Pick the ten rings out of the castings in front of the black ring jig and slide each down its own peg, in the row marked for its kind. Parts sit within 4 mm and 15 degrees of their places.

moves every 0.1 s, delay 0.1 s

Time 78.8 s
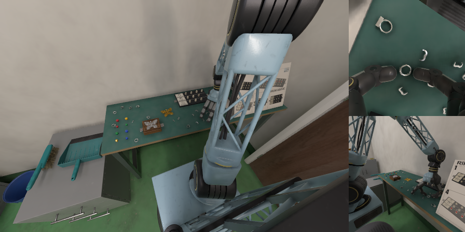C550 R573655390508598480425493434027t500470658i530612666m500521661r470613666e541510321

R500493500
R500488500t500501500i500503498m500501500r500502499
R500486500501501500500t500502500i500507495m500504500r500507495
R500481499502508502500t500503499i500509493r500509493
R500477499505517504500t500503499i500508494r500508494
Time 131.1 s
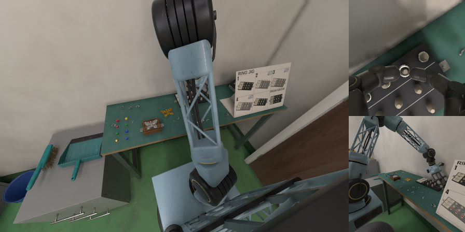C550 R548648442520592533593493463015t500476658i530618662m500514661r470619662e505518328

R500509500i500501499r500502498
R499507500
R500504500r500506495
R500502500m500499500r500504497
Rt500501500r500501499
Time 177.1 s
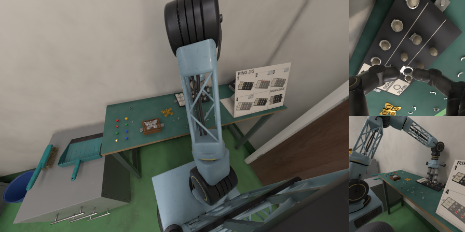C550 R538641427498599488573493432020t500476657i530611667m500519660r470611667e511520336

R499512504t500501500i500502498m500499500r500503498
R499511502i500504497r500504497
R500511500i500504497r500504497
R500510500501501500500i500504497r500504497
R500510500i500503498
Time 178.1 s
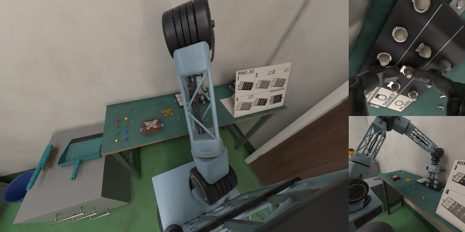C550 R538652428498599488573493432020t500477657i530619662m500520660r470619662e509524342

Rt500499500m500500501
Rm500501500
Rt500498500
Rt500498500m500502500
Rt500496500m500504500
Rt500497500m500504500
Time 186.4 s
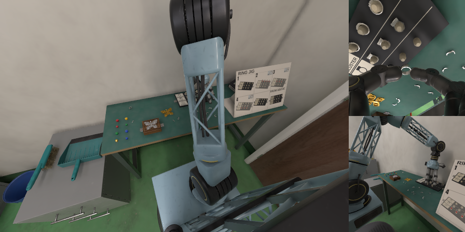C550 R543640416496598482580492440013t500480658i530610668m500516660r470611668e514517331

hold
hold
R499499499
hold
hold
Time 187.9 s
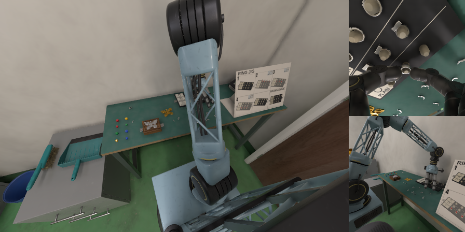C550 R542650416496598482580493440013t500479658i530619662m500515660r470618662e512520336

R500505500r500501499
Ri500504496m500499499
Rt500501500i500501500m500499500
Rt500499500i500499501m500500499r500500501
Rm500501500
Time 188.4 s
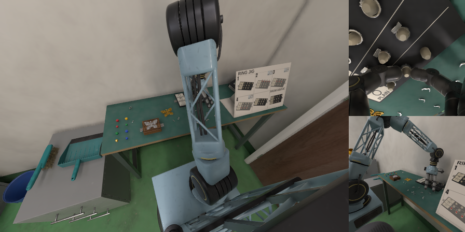C550 R542651416496598482580493440013t500480658i530616664m500516660r470620661e512520337

Rt500498500
Rt500498500m500502500
Rt500496500m500504500
Rt500496500i500502499m500505500r500502498
Rt500498500i500505496m500504500r500504496
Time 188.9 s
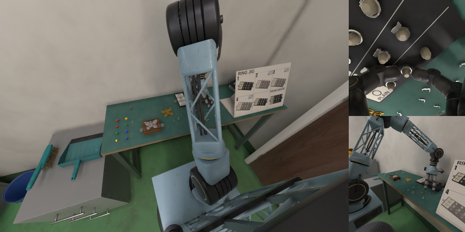C550 R542652416496598482580493440019t500477658i530616664m500519660r470618663e512520337

Ri500506494r500505496
Ri500506495
Ri500505496
Rr500505496
Ri500503497
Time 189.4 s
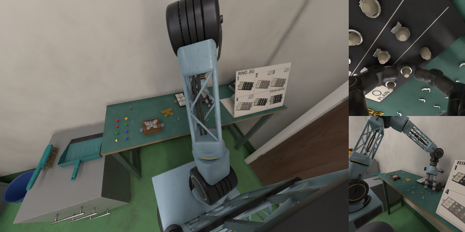C550 R542652416496598482580493440023t500475658i530622660m500522660r470621660e512520337

Ri500503497
Ri500504497
R500496500
R500491500i500502498
R500486500i500501499
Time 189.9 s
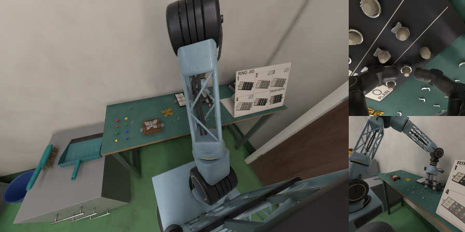C550 R542650416496598482580493440023t500475658i530624657m500522660r470624657e512520337

R498484500t500499500m500502500
R491484498501498500500t500498500m500503500
R482486497501495499500
R469489495502492499500
R457492493503490498500
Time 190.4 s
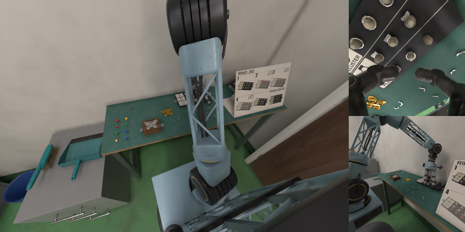C550 R536643415497599484582493444027t500474658i530625657m500524660r470624657e512517331

R447495490504487497500
R440497490505486498500
R437498490505485498500
R438499489505485498500
R437499489505485499500e496495484
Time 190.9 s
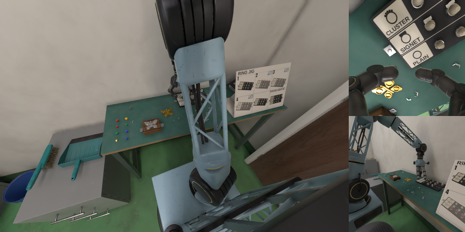C550 R503641410505600493595493468028t500473658i530625657m500525660r470624657e506512316

R437499489505485499500e500496488
R438499489505485499500e500497491
R437500489506485500500e500499495
R438500490506485501500e497500496
R439500490505485501500e495501499
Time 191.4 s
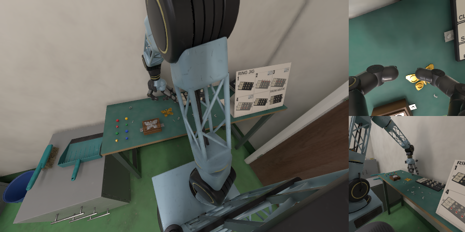C550 R473640406508600504599492492028t500473658i530625657m500525660r470624657e505511312

R438500489505485501500e492502500
R438500489506484501500e491503502
R438501489506484502500e489504503
R440502490505485502500e488506505
R447502491504487502500e489506506
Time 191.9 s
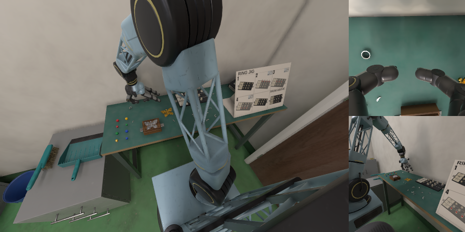C550 R436641400504599516597492523028t500473658i530625657m500525660r470624657e498514313

R456502492504490502500e490505505
R470502495503493502500e493503503
R481502497502495502500e497502504
R492501499e501501503
hold
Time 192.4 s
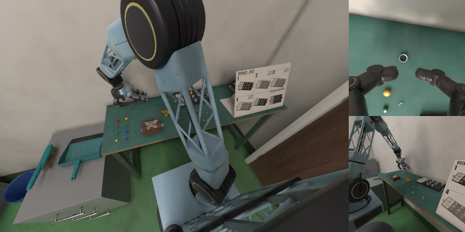C550 R421642398500598521594493534028t500473658i530625657m500525660r470624657e495516316

hold
hold
hold
hold
R498507503
R496515506
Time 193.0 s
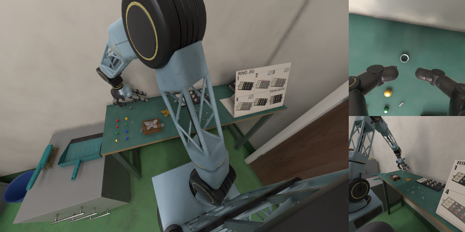C550 R421642398499598521594493534028t500473658i530625657m500525660r470624657e495516316

R496521506
R497520504
R499518502
R500516502
R500511501
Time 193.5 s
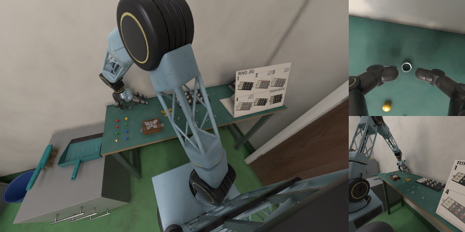C550 R420651400500598521594493534028t500473658i530625657m500525660r470624657e490519320

R500506500
R500503499
hold
hold
Rt500503500m500498500
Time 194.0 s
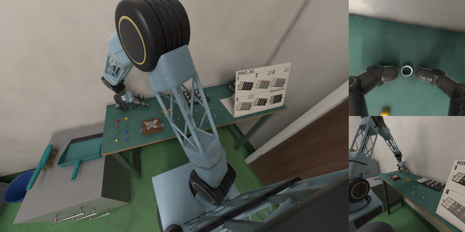C550 R420655400499598521594493534028t500473658i530625657m500525660r470624657e489520321

Rt500506500m500495500
Rm500495500
Rt500504500m500495500
Rt500503500m500495500
Rt500503500m500495500
Rt500503500m500495500
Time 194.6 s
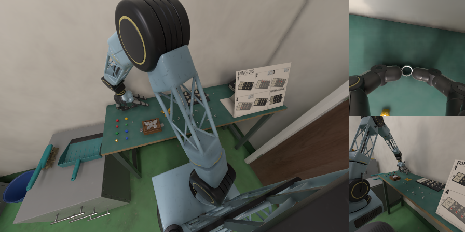C550 R420655400499598521594493534015t500479659i530625657m500518660r470624657e489520321

Rt500500499i500499501m500498499r500499501
Rt500500498i500494505m500497498r500496503
Ri500493506r500495505
Rt500502499i500492506m500497499r500494505
Ri500493505r500493506
Ri500494504r500495504
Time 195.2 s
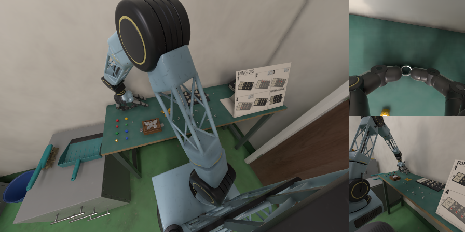C550 R420655400499598521594493534014t500479658i530618663m500516660r470620661e489520321

R500499500i500496503r500498502
R500497500i500497502r500501499
R500493500
R500489500
R501485501r500499501
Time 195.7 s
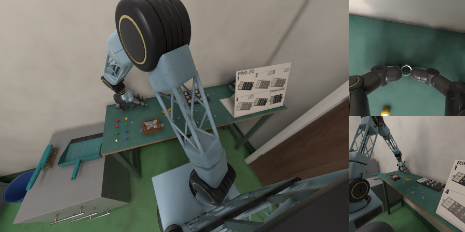C550 R420653400499598521594493534013t500480658i530611667m500516660r470616664e490520321

R509479502500499500500
R519475503500498500500
R532479504500496500500r500500499
R543486506500495499500
R555491508499494499500
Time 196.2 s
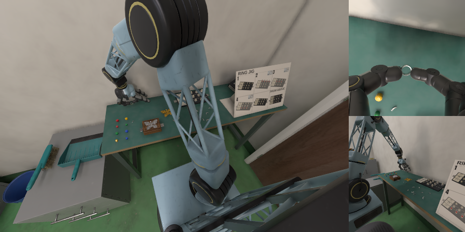C550 R427643401498598521593493537013t500480658i530611667m500516660r470615665e498515316

R561494509499494500500
R564496510500493500500
R564497509500493500500
R563498509499493500500
R563499509500494499500
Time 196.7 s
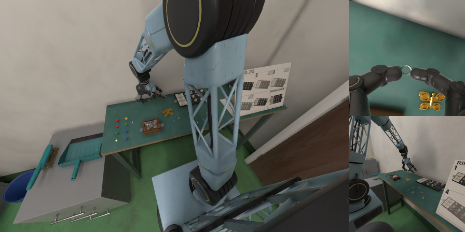C550 R459640406496598521587493548013t500480658i530611667m500516660r470611668e515509310

R563500509500494499500
R564499509500493499500
R564499510500493500500
R564500509499493500500
R563500509499494499500
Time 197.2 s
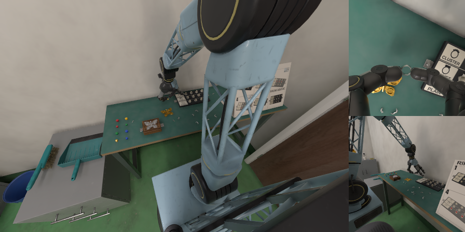C550 R493639410493598521580493559013t500480658i530611667m500516660r470611668e526506306

R563500509500494499500
R563499509500493499500
R564500510500493499500
R563500510500493500500
R562500508500494500500
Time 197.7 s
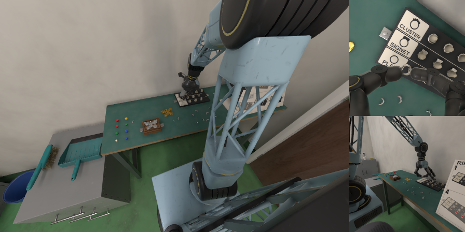C550 R527639415491598519572493569013t500480658i530611667m500516660r470611668e534506307

R555500507500495499500
R545500507500495499500
R532500505m500496498
R520500503500498499500
R509500501
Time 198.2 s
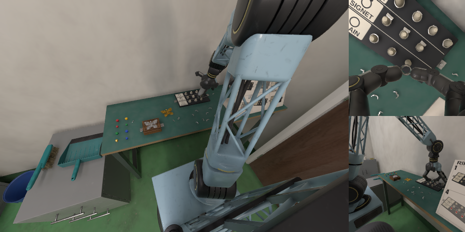C550 R553639418489598518565493576013t500480658i530611667m500516660r470611668e540507312

hold
hold
hold
hold
R497506501
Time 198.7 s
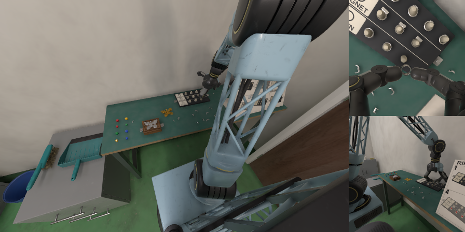C550 R556639418490598518564493576013t500480658i530611667m500516660r470611668e541507313

R494512502500500501500t500501500i500501499m500497499r500507495
R494515503i500503499r500508494
R496513502i500504498m500498499e504502507
R497511501i500503498r500505496
R499510500i500505496r500504497
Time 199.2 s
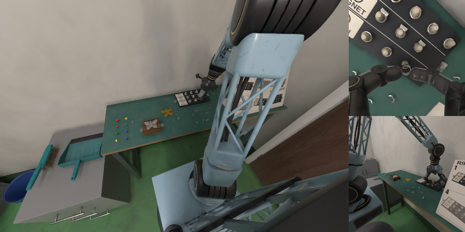C550 R553645419489598518564494576013t500479658i530615665m500516660r470616664e541509316

R500510500i500507494m500499499
R500510500r500503498
R500509500i500505496
R500507500
R500505499i500505496r500500499
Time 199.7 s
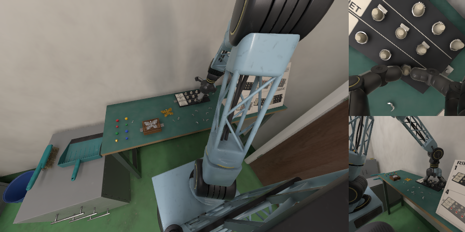C550 R553651419489598518564493576013t500480658i530618663m500516660r470620661e542510320

Ri500502498r500499501
R500501500t500501500i500499501m500499500
Rt500499500i500497502m500501500r500501500
hold
Rt500498500
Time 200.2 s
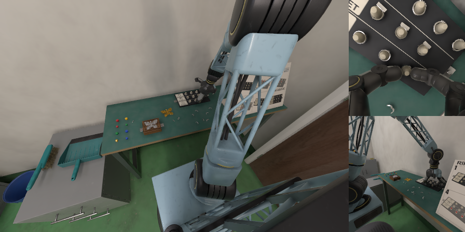C550 R553652419489598518564493576013t500480658i530620662m500516660r470621661e542510320

Rt500498500m500502500
Rt500496500m500504500r500501499
Ri500501499m500505500
Rt500498500i500503498r500504496
Ri500505496
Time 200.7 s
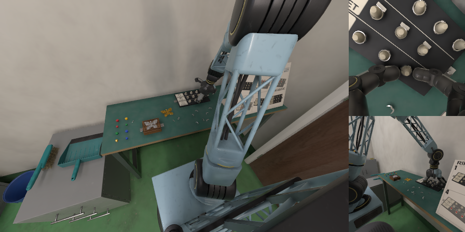C550 R553652419489598518564493576022t500476658i530618662m500521660r470618663e542510320

Ri500505496
hold
Ri500502498
hold
hold
R500495500i500503497
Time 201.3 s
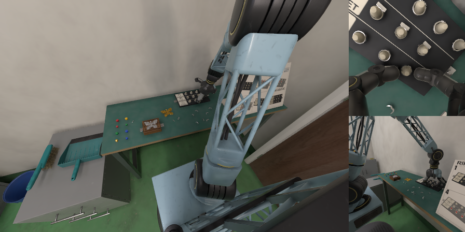C550 R553652419489598518564493576024t500475658i530622660m500522660r470618663e542510320

R500491500
R500486500
R499481500t500499500m500502500
R497461500501500501500t500495500m500505500
R495444499501499502500t500492500m500508500
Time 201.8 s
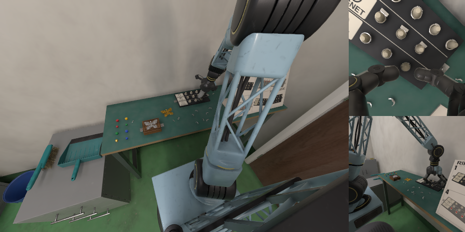C550 R553644419489598518564493576025t500475658i530622660m500523660r470618663e542509317

R491446499501499503500
R488461500502500504500i500504496
R486475500502500504500
R488483499502500504500t500499500
R491491500501500504500i500503497
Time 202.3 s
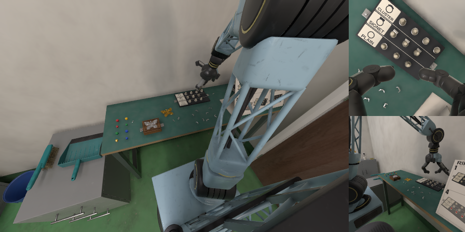C550 R547622419483596522564494576040t500468658i530622660m500531660r470618663e540505302

R494496500
hold
hold
R500500500i500503497
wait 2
Ri500503497
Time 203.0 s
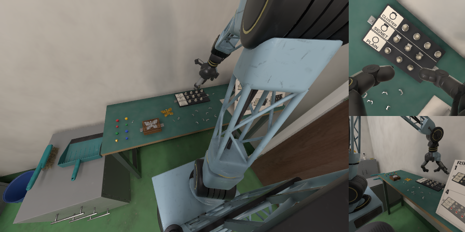C550 R545621419481596522564495576040t500467658i530619662m500531660r470618663e540505301

hold
Ri500503497
Ri500503497
Ri500503497
Ri500503497
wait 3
Ri500506495
hold
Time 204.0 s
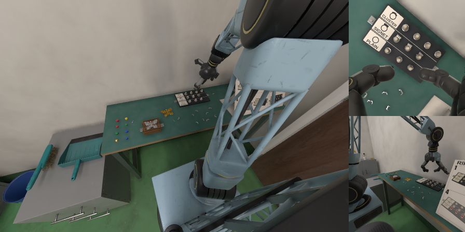C550 R545621419481596522564495576040t500467658i530616665m500531660r470618663e540505301

hold
Ri500505496
Ri500505496
Ri500505496
Ri500504496
hold
Ri500503497
Ri500505496
hold
Ri500502498
done
